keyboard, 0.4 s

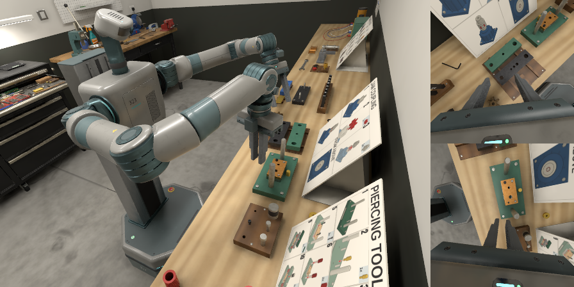R 90 489 569, 0 100 0, 68 0 -73, 19. L 249 501 952, 22 89 -40, -87 -1 -48, 71. Base. Camera 629, -6 59 80, 100 10 0

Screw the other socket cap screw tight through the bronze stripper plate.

R> a20 f9 s47 q16
